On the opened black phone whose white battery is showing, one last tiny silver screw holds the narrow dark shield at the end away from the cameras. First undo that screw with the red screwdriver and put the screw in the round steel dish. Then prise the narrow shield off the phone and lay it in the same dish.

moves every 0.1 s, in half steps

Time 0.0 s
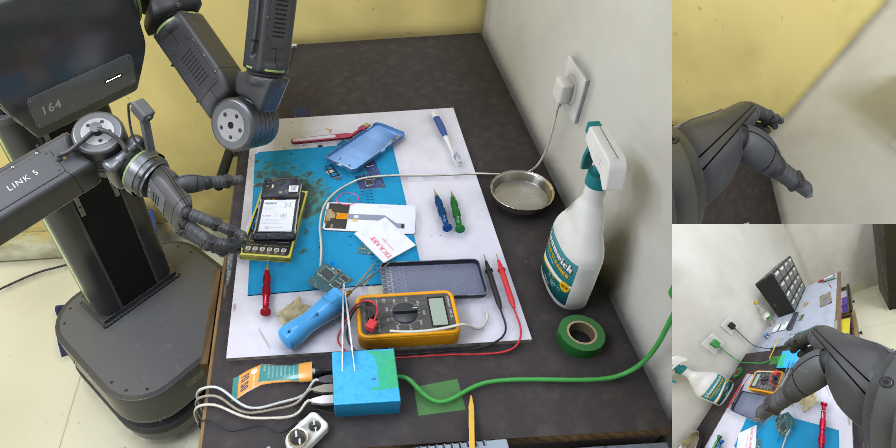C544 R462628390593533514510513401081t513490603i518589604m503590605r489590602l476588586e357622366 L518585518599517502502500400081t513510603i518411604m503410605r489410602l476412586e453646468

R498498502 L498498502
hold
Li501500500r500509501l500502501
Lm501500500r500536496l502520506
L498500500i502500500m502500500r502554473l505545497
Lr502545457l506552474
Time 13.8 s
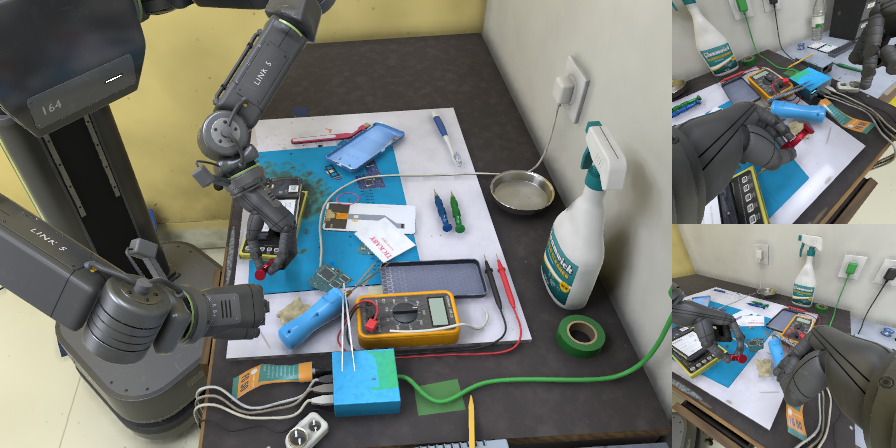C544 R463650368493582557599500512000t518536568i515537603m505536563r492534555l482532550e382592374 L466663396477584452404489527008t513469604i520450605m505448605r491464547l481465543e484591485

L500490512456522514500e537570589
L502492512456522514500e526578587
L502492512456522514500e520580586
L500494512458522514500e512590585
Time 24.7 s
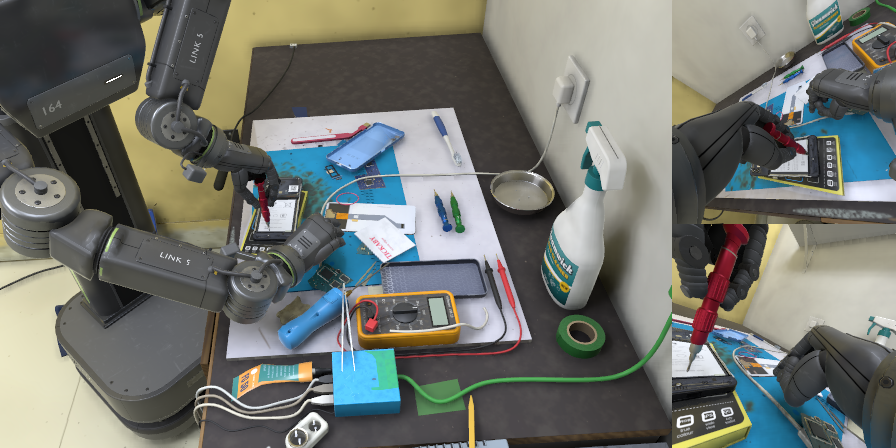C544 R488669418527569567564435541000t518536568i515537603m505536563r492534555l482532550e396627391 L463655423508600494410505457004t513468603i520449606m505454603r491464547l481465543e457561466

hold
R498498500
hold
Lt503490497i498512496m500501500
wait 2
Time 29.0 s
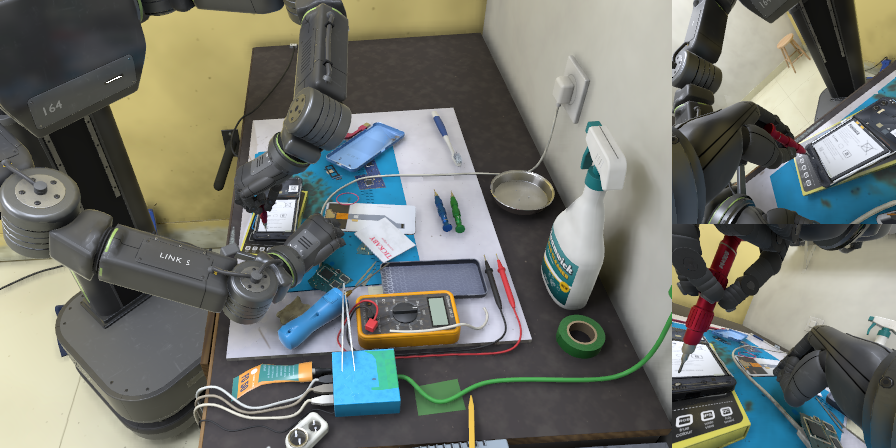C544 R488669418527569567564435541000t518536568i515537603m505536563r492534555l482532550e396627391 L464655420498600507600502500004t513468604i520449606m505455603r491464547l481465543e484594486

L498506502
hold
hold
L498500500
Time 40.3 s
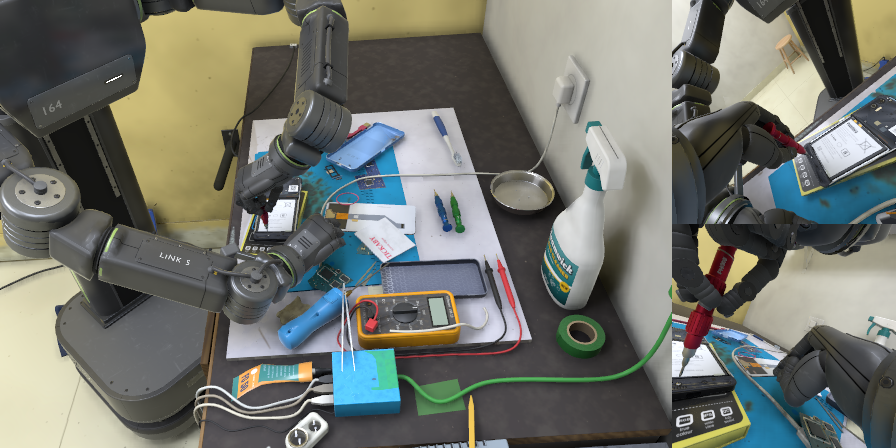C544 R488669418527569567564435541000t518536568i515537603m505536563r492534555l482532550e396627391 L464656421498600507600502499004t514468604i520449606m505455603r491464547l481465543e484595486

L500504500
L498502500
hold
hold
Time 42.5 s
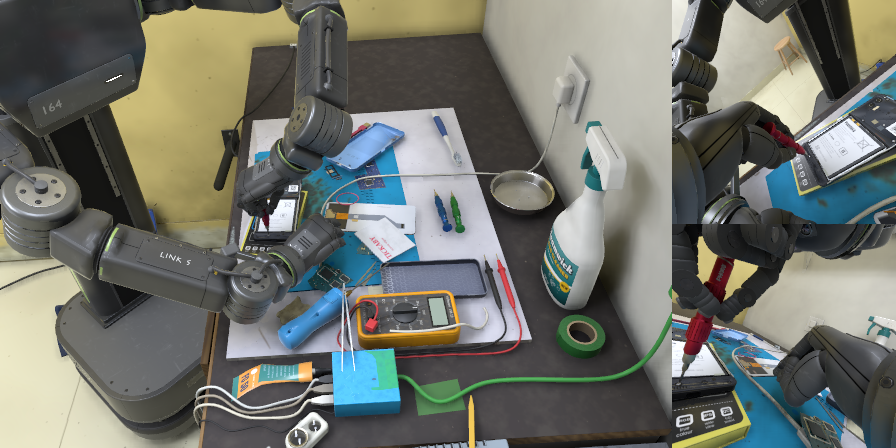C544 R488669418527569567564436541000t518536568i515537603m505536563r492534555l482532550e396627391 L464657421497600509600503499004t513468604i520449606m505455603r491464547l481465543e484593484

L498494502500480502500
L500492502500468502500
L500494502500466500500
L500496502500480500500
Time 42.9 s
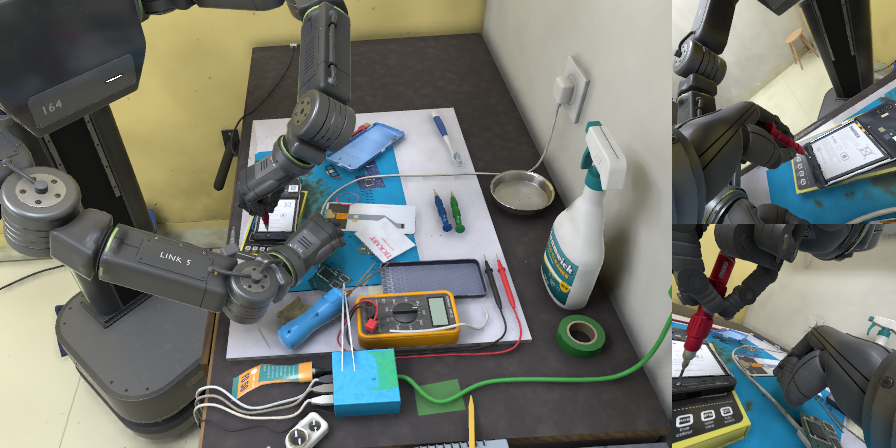C544 R488669418527569567564435541000t518536568i515537603m505536563r492534555l482532550e396627391 L464656421495600508599504512004t513468604i520449606m505455603r491464547l481465543e485593488

L498500500500498500500
L496502501500516500500
L496504499500524500500e489504472
L496502501500520500500
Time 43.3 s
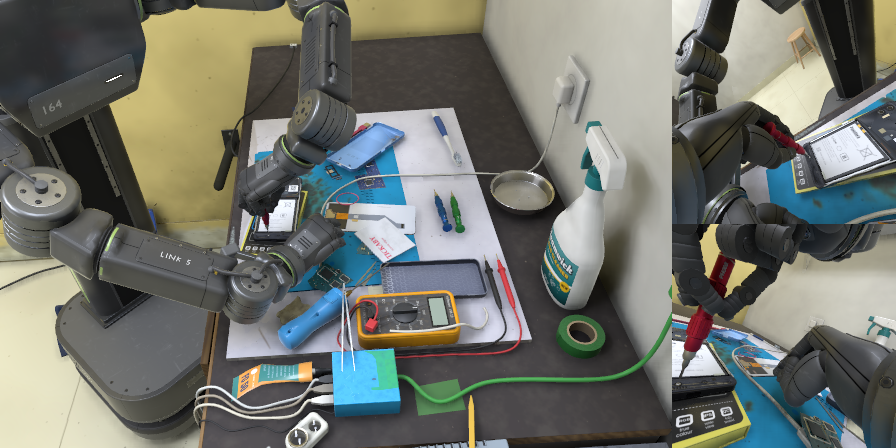C544 R488669418527569567564436541000t518536568i515537603m505536563r492534555l482532550e396627391 L464656421496600508599504509004t513468604i520449606m505455603r491464547l481465543e485594487

hold
L498498500500506500500
hold
hold
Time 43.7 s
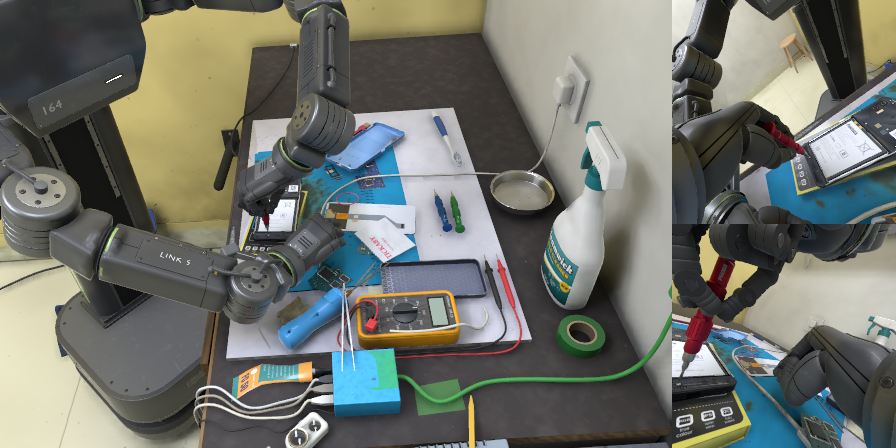C544 R488669418526569567564436541000t518536568i515537603m505536563r492534555l482532550e396627391 L464657421496600509600504504004t513468604i520449606m505455603r491464547l481465543e484593485

hold
L498500500500502498500
L498502500500506498500
L498504500500508500500
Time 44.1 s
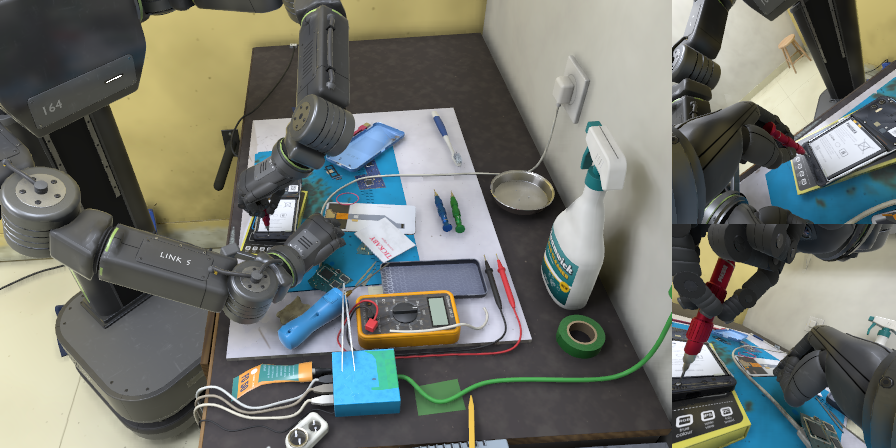C544 R488669418527569567564436541000t518536568i515537603m505536563r492534555l482532550e396627391 L464657421497600509600503502004t513468604i520449606m505455603r491464547l481465543e484593485

L498504500500508500500
L498504500500506500500
hold
hold
L498500502
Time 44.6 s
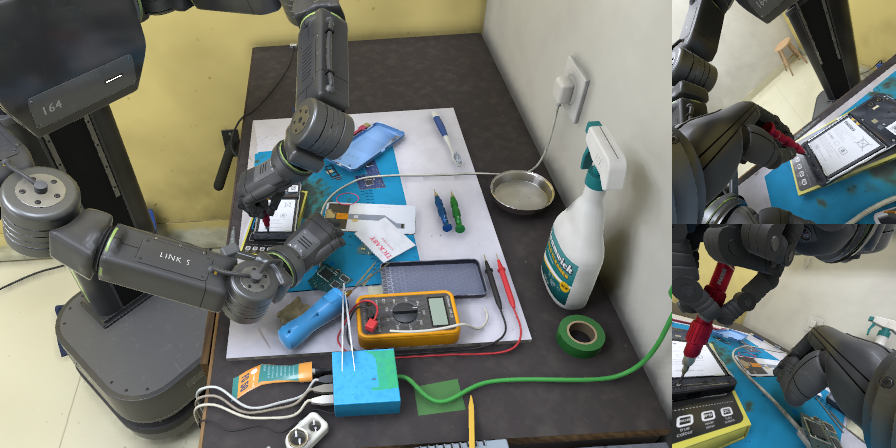C544 R488669418527569567564435541000t518536568i515537603m505536563r492534555l482532550e396627391 L464657420497600509600503499004t513468604i520449606m505455603r491464547l481465543e483594484

hold
hold
L498500502500490500500
L498500502500480500500
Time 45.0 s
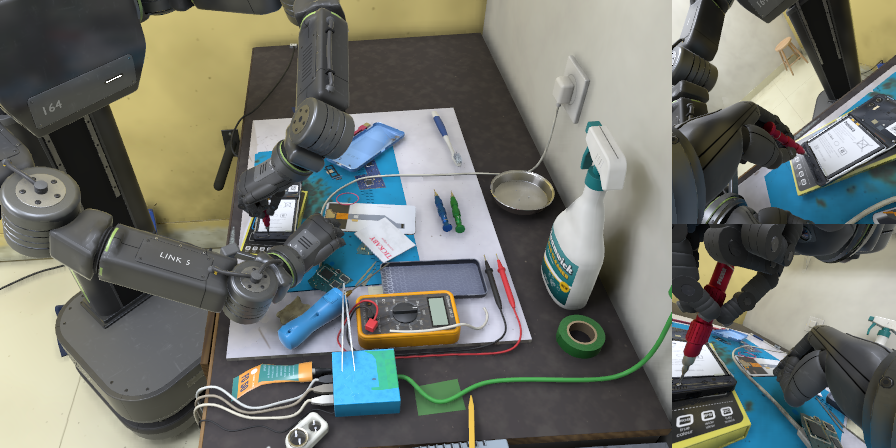C544 R488669418527569567564435541000t518536568i515537603m505536563r492534555l482532550e396627391 L464657421496600509600503501004t513468604i520449606m505455603r491464547l481465543e484594484

L500500502500462500500
L500502502500444500500e517492546
L501502504500426500500t505490496
L501502506500412500500e523492581
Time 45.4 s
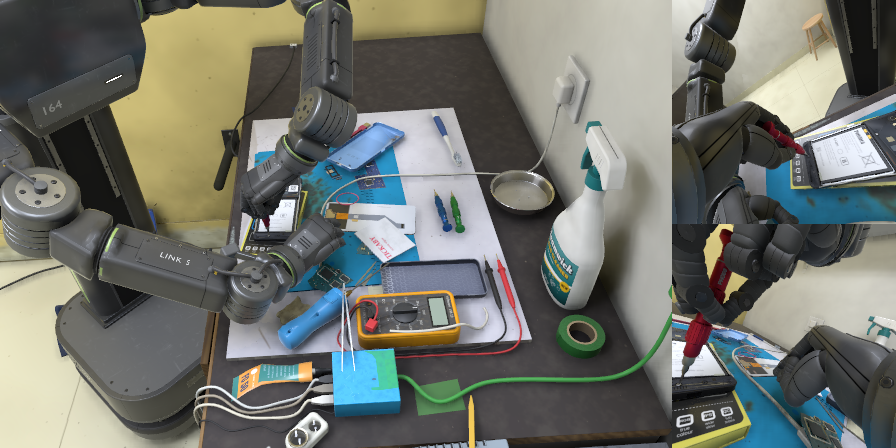C544 R488669418527569567564435541000t518536568i515537603m505536563r492534555l482532550e396627391 L465658421494600508595503531003t513468603i520449606m505455603r491464547l481465543e486593491

L501500508500402500500
L501500508498398500500
L501500506498396500500
L499500506498398500500e501452561
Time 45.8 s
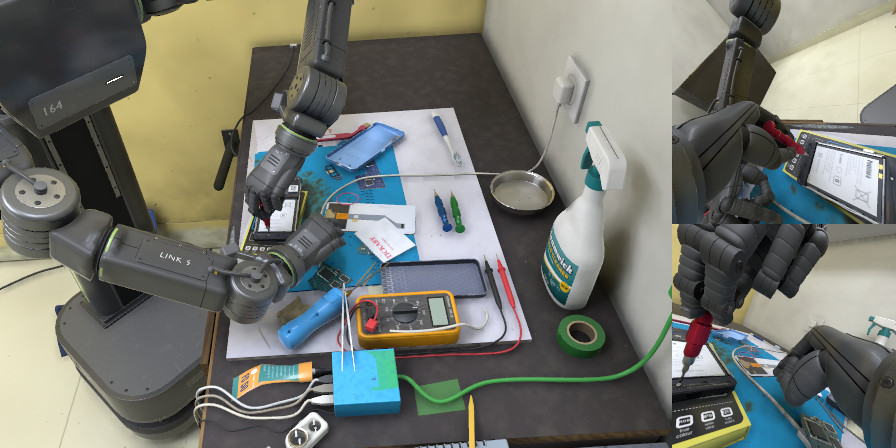C544 R488669418526569567564436541000t518536568i515537603m505536563r492534555l482532550e396627391 L465658422492600504565502576003t513468603i520449606m505455603r491464547l481465543e489590504

L497500507498398500500e496446543
L495500507498402500500e485424517
L495500507498410500500e477414494
L491500506498424502500e482442491
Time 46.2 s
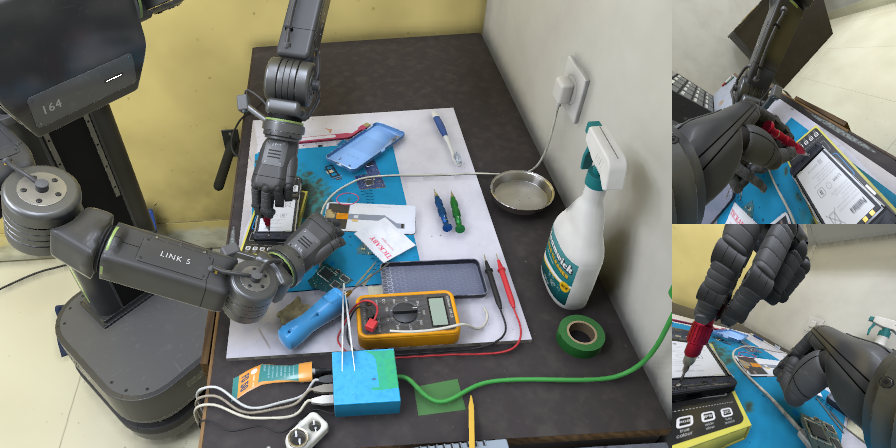C544 R488669418526569567564436541000t518536568i515537603m505536563r492534555l482532550e396627391 L466658422492600500523502597003t514468603i520449606m505455603r491464547l481465543e487579509

L491500506498432502500e502504512
L491502506500428502500e519562527
L497500505500414498500e522576518
L500500502497402496500
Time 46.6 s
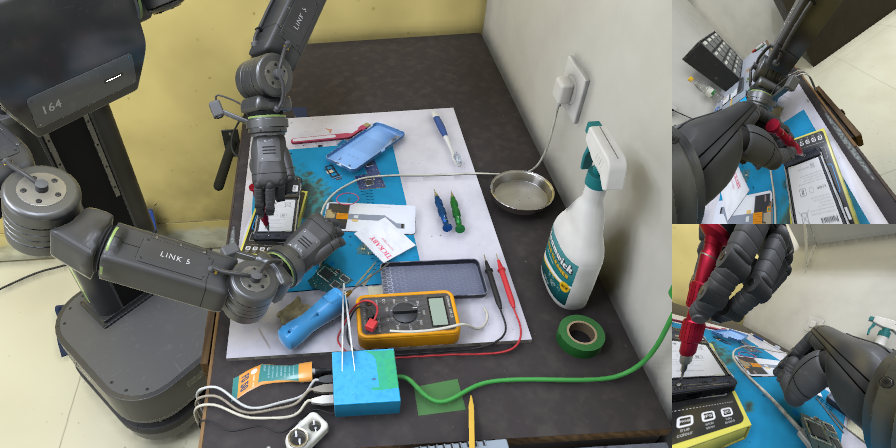C544 R488669418526569567564436541000t518536568i515537603m505536563r492534555l482532550e396627391 L464658424491600497478501597004t514468603i520449606m505455603r491464547l481465543e488582511

L500498500497396496500
L496498499497396496500e499524439
L494498501498396498500e489502419
L492500501500396498500e475474395
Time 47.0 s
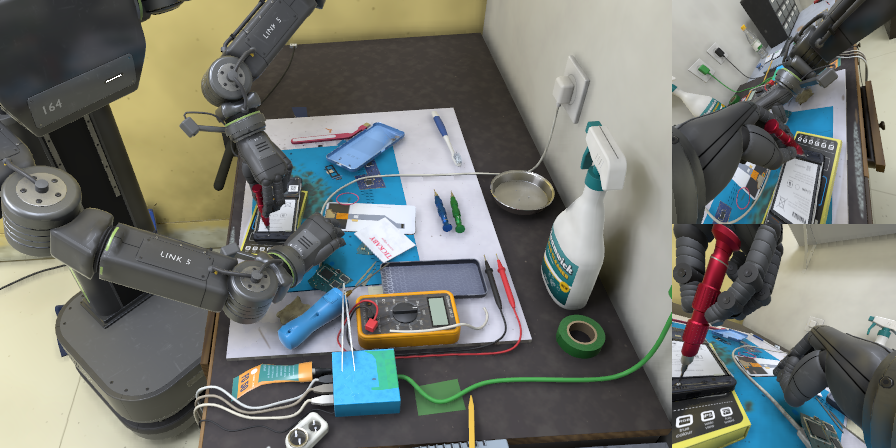C544 R488669418526569567564436541000t518536568i515537603m505536563r492534555l482532550e396627391 L464658423495600492429502571004t514468603i520449606m505455603r491464547l481465543e489587505

L492500501500396498500t503491497i498512496e458446380
L492500499502396498500e437424369
L494500499501396496500e419414367
L494500499501396496500e406414375
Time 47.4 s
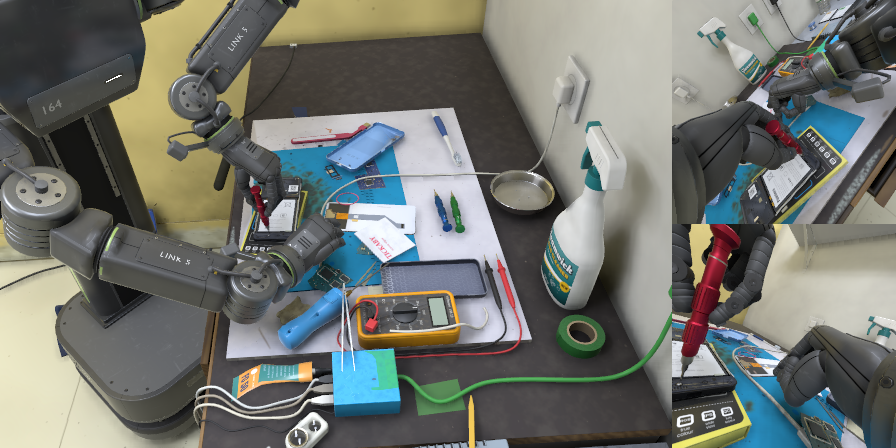C544 R488669418526569567564435541000t518536568i515537603m505536563r492534555l482532550e396627391 L463658423500600490403502522004t514468603i520449606m505455603r491464547l481465543e481577486

L496498501501396496500e395422385
L496498501502404498500e399436403
L496498499502416498500e410454421
L498498498502436498500e431470444
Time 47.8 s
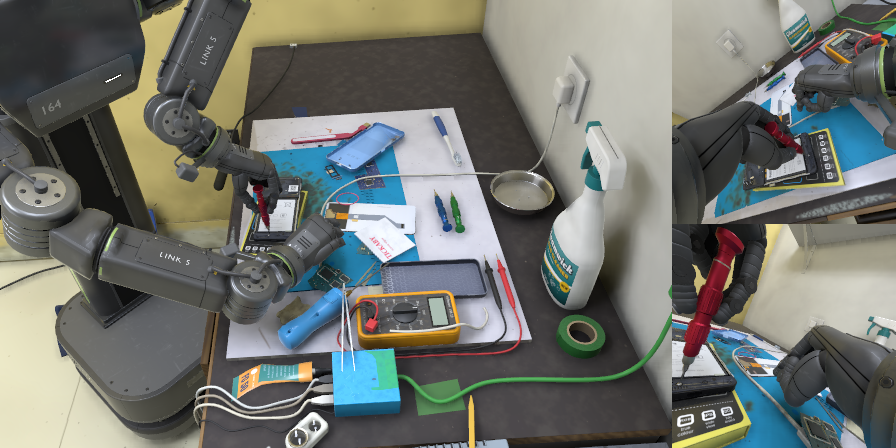C544 R488669418527569567564435541000t518536568i515537603m505536563r492534555l482532550e396627391 L463658423505600492403503477004t513468604i520449606m505455603r491464547l481465543e466566471

L498498498502456500500e450484462
L498500500500474500500
L498500500500488500500
hold
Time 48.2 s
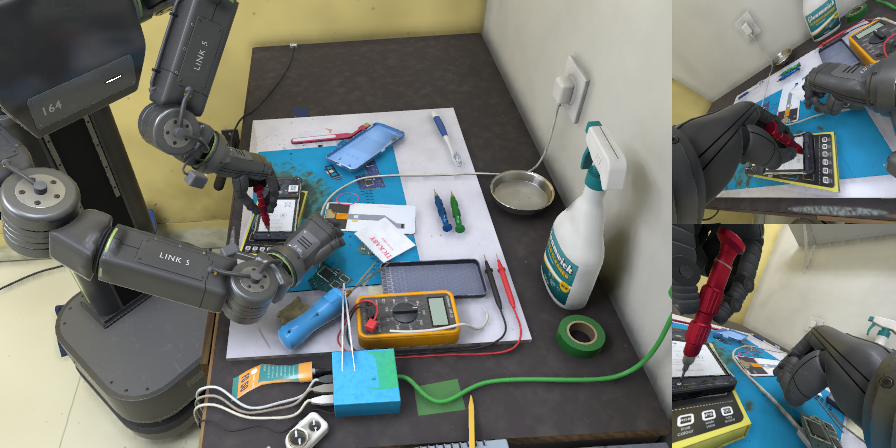C544 R488669418527569567564435541000t518536568i515537603m505536563r492534555l482532550e396627391 L463658423507600493409503458004t513468604i520449606m505455603r491464547l481465543e460564466

hold
L498496500
L498492500500502500500
L498488500500512500500
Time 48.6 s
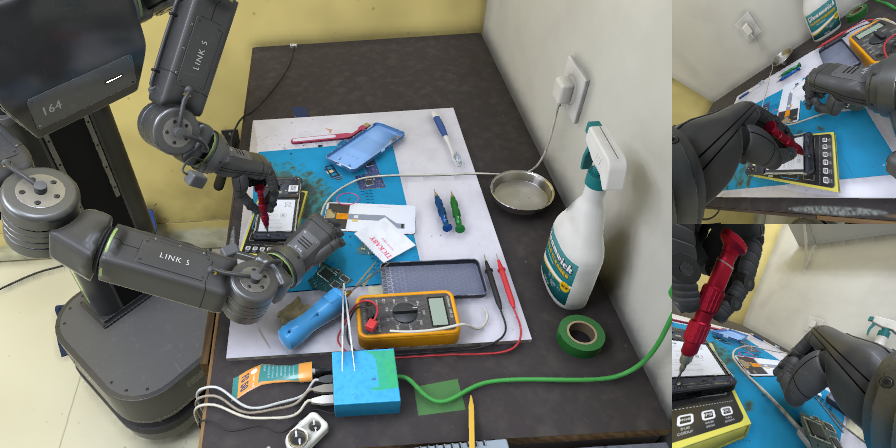C544 R488669418527569567564435541000t518536568i515537603m505536563r492534555l482532550e396627391 L463657423507600493409503458004t514468604i520449606m505455603r491464547l481465543e459564466

L498488500500528500500
L500490502500554500500
L503494504500578500500e530484543
L503496506500604500500e566504573
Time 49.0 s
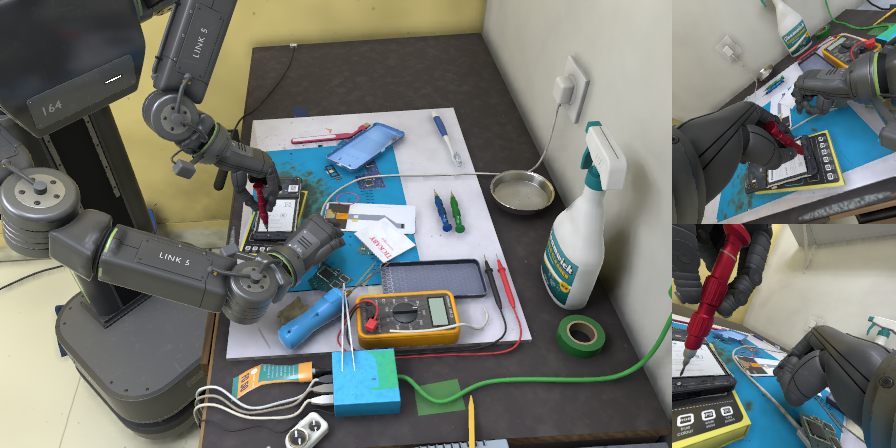C544 R488669418527569567564435541000t518536568i515537603m505536563r492534555l482532550e396627391 L463656423504600492401503486004t514468604i520449606m505455603r491464547l481465543e461561470

L505498505500624500500e594524603
L505498503498636502500e618558635
L505500503498642500500e623588660
L504498501498644500500e611608671
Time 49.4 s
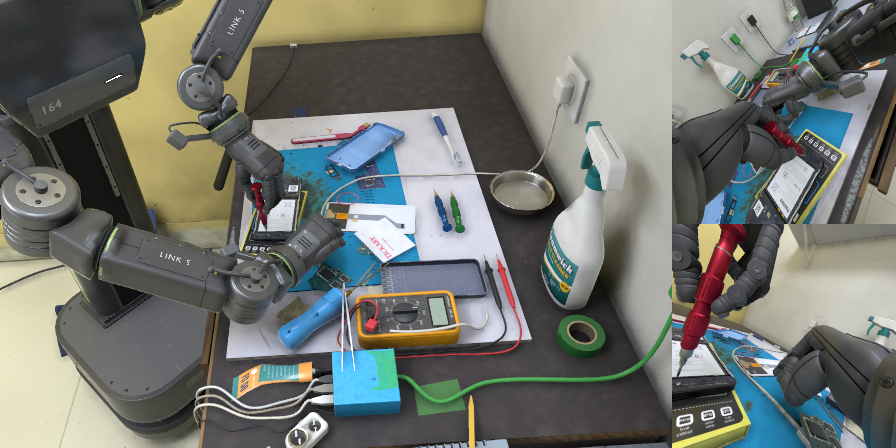C544 R488669418527569567564436541000t518536568i515537603m505536563r492534555l482532550e396627391 L463656423496600492417501556004t514468604i520449606m505455603r491464547l481465543e477567488

L506498501498644498500e585612665
L508498501498640498500e553588633
L508498499496636501500e524542587
L508496497494622501500e505504540
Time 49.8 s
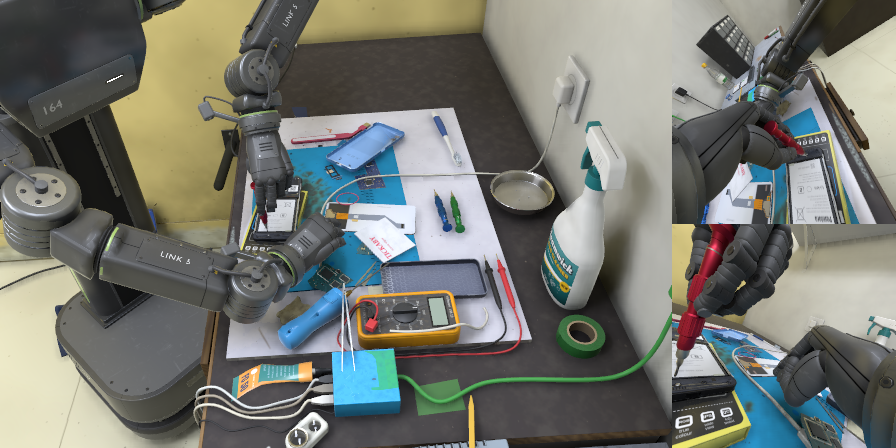C544 R488669418527569567564436541000t518536568i515537603m505536563r492534555l482532550e396627391 L464657424492600499479500598004t514468604i520449606m505455603r491464547l481465543e488581510

L506494491494606501500e505514517
L508492488492594501500e512548508
L504494489496598501500
L501496492496614503500
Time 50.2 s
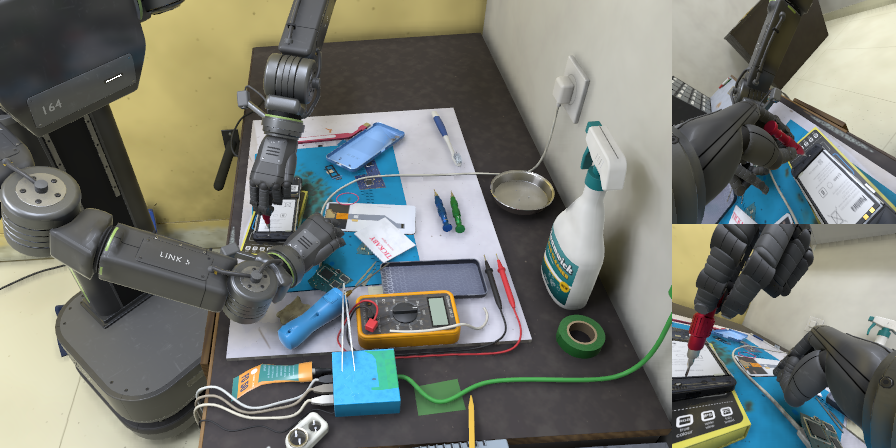C544 R488669418527569567564436541000t518536568i515537603m505536563r492534555l482532550e396627391 L465656422492600502533501595004t514468604i520449606m505455603r491464547l481465543e489585512

L497496492498632502500
L492496491497642505500e494574414
L490496492497636505500e485548397
L489496494497620505500e478528394
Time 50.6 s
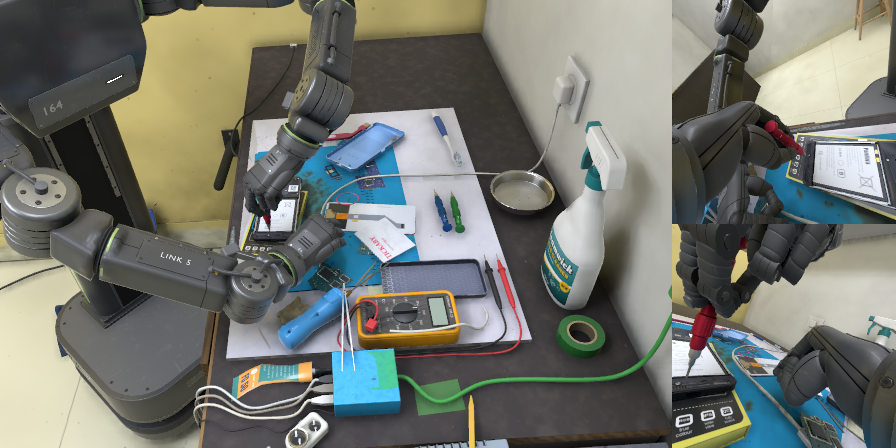C544 R488669418526569567565436541000t518536568i515537603m505536563r492534555l482532550e396627391 L465656421493600507587503549004t514469604i520449606m505455603r491464547l481465543e489598502

L491496496498594502500e477508407
L491500498500568500500e477490429
L496502499500548500500e480482445
L496504499500534498500
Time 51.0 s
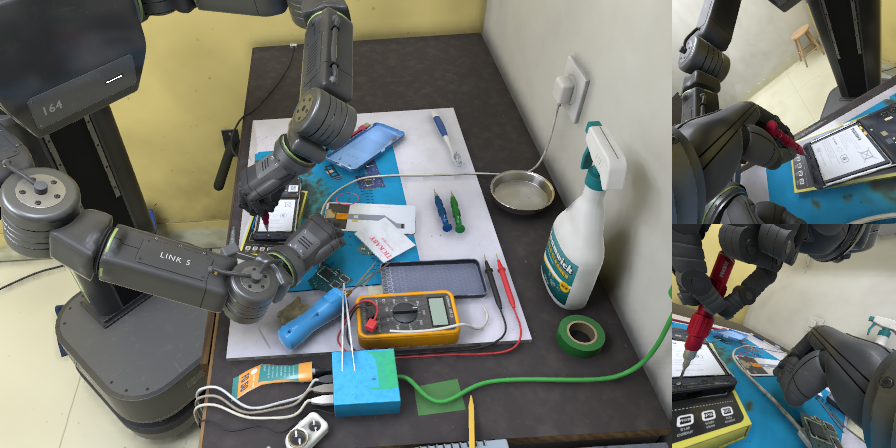C544 R488669418526569567564436541000t518536568i515537603m505536563r492534555l482532550e396627391 L464656421495600508599504512004t514468604i520449606m505455603r491464547l481465543e486598490

L498502498500524498500
hold
hold
hold
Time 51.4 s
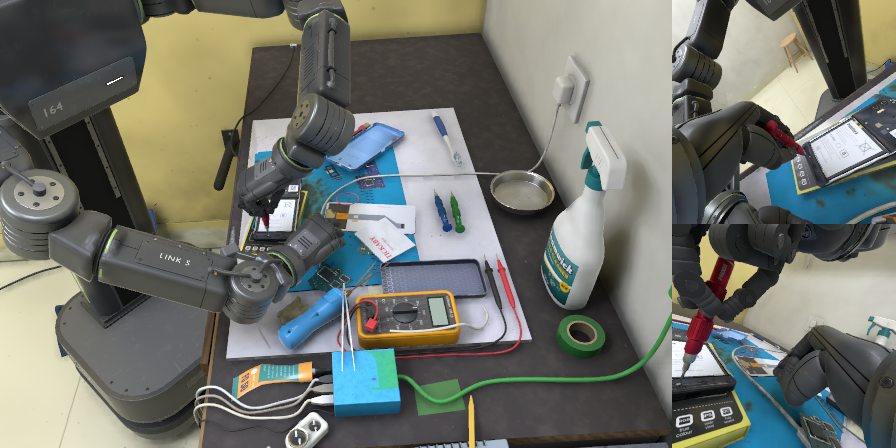C544 R488669418527569567564436541000t518536568i515537603m505536563r492534555l482532550e396627390 L464657421496600509600503504004t514468604i520449606m505455603r491464547l481465543e485597486

hold
L498496500506486499500e498490500
L498494500510474498500
L498496500510480498500
L498498500506496499500
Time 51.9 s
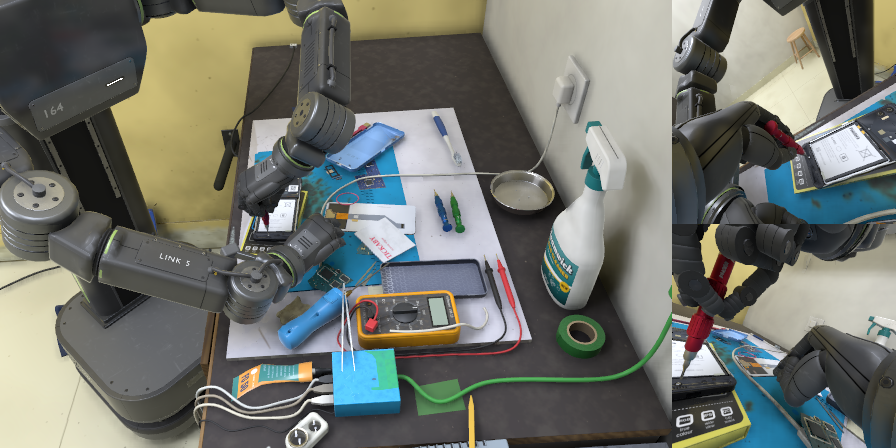C544 R488669418526569567564435541000t518536568i515537603m505536563r492534555l482532550e396627390 L464656421496599512599502513004t514468604i520449606m505455603r491464547l481465543e485596487

L496502501504514499500e489496474
L496504501502520500500e484482470
L496502501500518500500
L498500500
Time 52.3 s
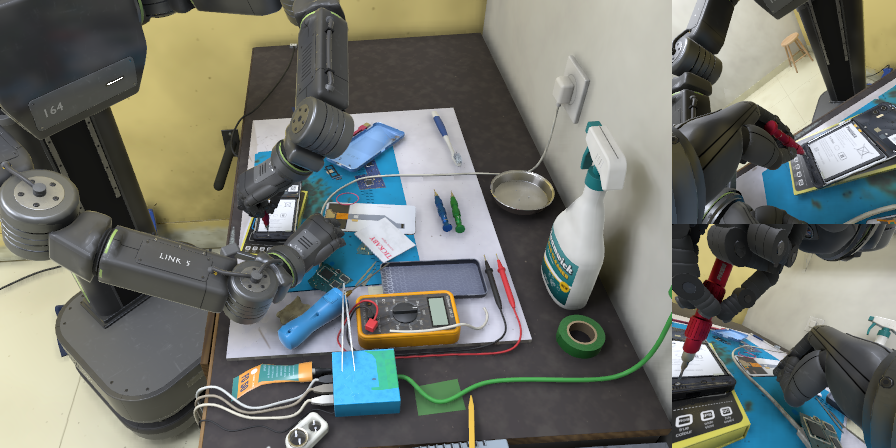C544 R488669418527569567564435541000t518536568i515537603m505536563r492534555l482532550e396627390 L464657421497599514600502506004t514468604i520449606m505455603r491464547l481465543e483594484

L498498500
hold
hold
L498500500500502498500e496498491
L498502500500506498500e492488487
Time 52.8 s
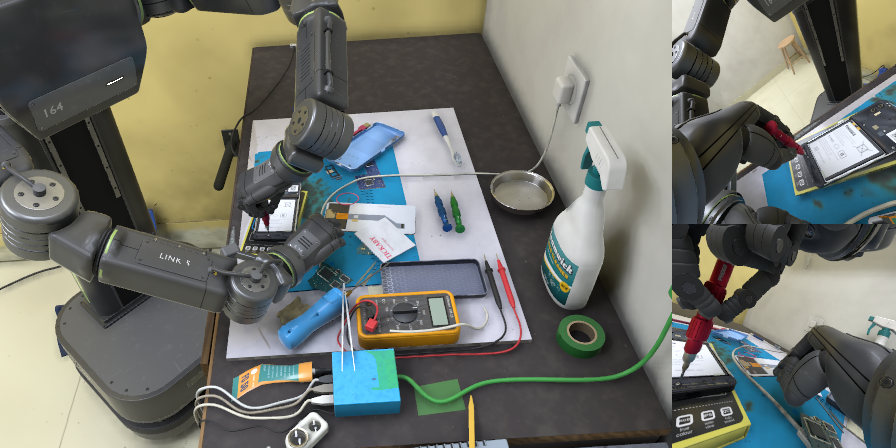C544 R488669418527569567564436541000t518536568i515537603m505536563r492534555l482532550e396627390 L464657420497599513600502503004t514468604i520449606m505455603r491464547l481465543e483593483

L498504500500508500500e489486484
L496504501500508500500e490492479
Le493498485
hold
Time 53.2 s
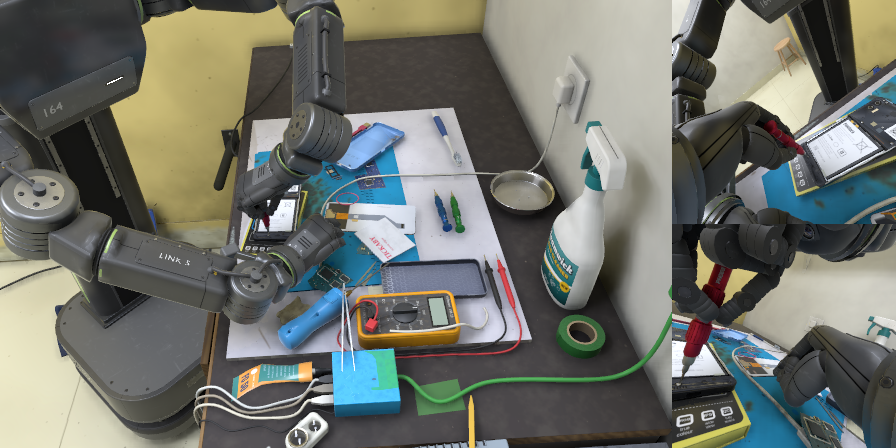C544 R488669418527569567564435541000t518536568i515537603m505536563r492534555l482532550e396627390 L464658420498599513600502499004t514468604i520449606m505455603r491464547l481465543e481591481

hold
hold
L498498502500492500500
L498494502500482500500
L498490502500472500500t502490497
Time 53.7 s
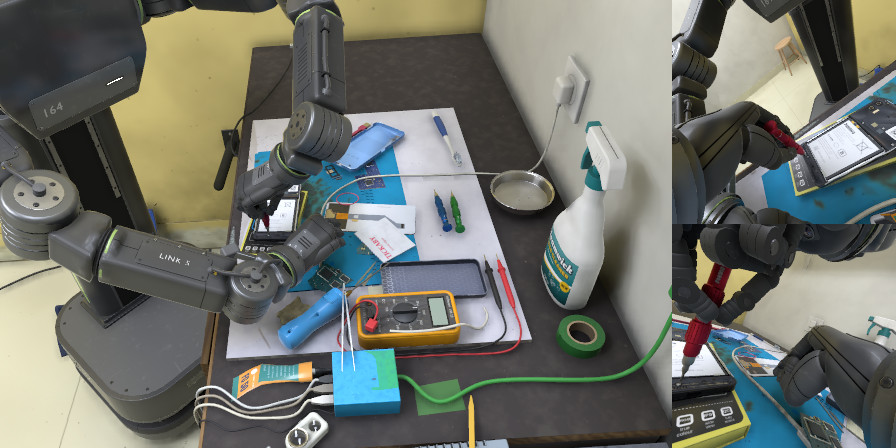C544 R488669418527569567564435541000t518536568i515537603m505536563r492534555l482532550e396627390 L464657420498599514600502501004t514468604i520449606m505455603r491464547l481465543e482591481

L498490502500468500500e509486525
L498492502500482500500
L498496500500500500500
L498500498500516500500
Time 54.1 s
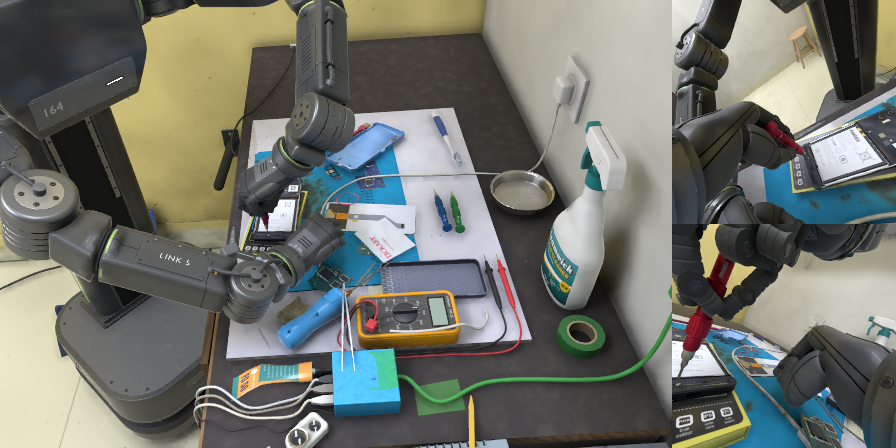C544 R488669418527569567564436541000t518536568i515537603m505536563r492534555l482532550e396627390 L464656421496599513599502514004t513469604i520449606m505455603r491464547l481465543e483589484

L496502499500522500500
L496504501500520500500
L496504501500516500500
L496504501500512500500
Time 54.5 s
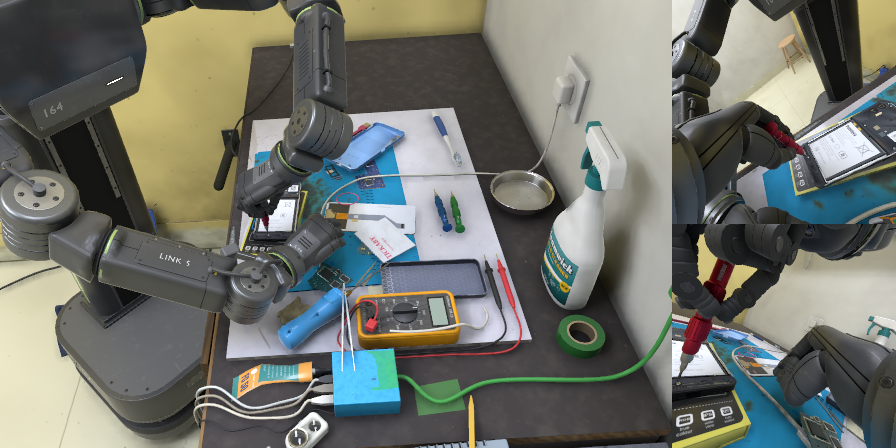C544 R488669418526569567564436541000t518536568i515537603m505536563r492534555l482532550e396627390 L464657420497599514600502504004t513469604i520449606m505455603r491464547l481465543e482590482

L498504500500510500500
L498504500
hold
hold
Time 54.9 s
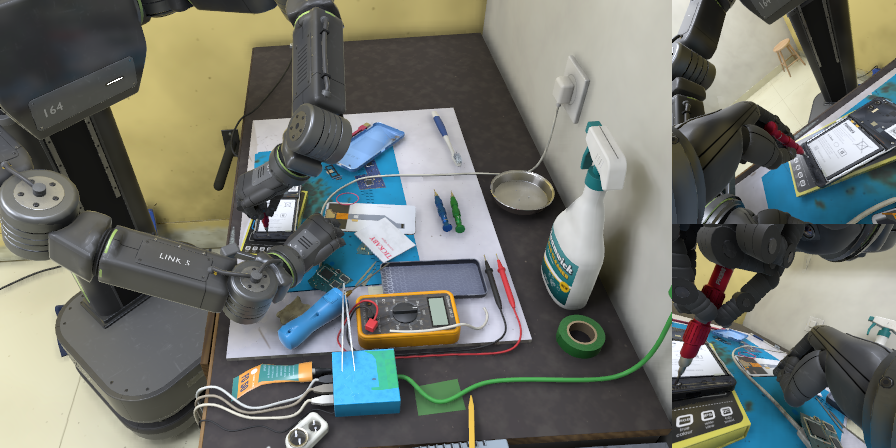C544 R488669418527569567564435541000t518536568i515537603m505536563r492534555l482532550e396627390 L464658420498599514600502499004t513469604i520449606m505455603r491464547l481465543e481591480

L498496502500490498500
L500494502500480498500
L501490504500470500500
L501490504500470500500e509486525
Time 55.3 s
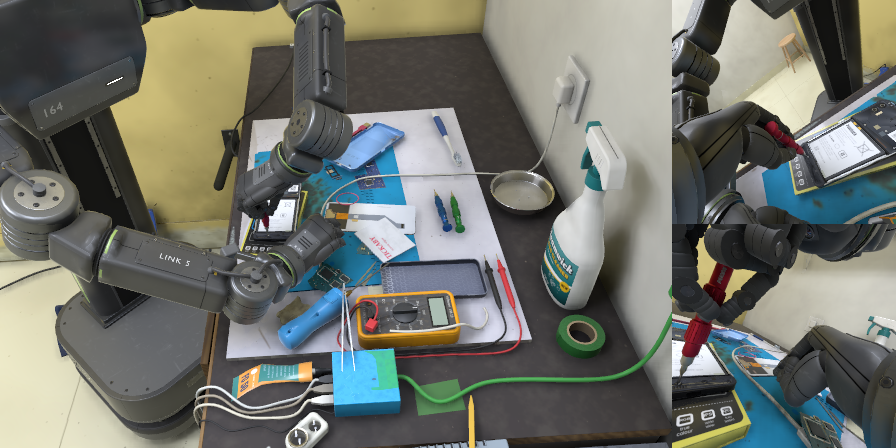C544 R488669418527569567564435541000t518536568i515537603m505536563r492534555l482532550e396627390 L464657420497599514600502507004t513469604i520449606m505455603r491464547l481465543e482591483

L498492502500482500500
L498496500500500500500
L496500499500516500500
L496502499500522500500
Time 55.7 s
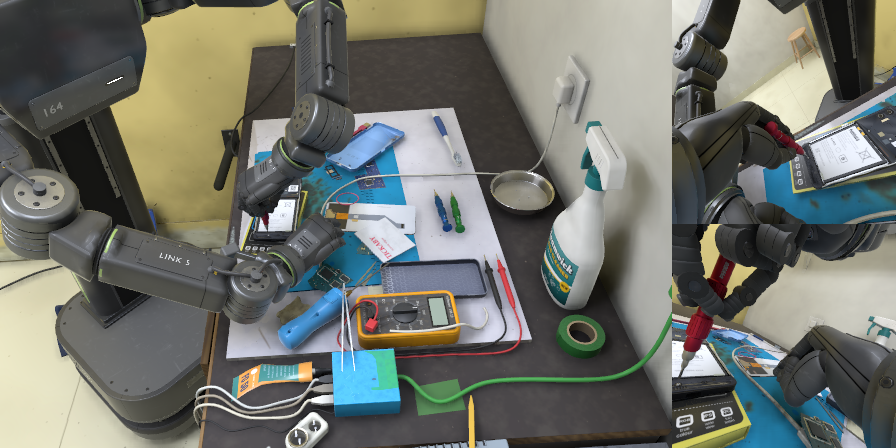C544 R488669418527569567564436541000t518536568i515537603m505536563r492534555l482532550e396627390 L464656421497599514599502511004t513469604i520449606m505455603r491464547l481465543e483589484

L496502501500520500500
L498502500500516500500
L498504500500512500500
L498504500500510500500
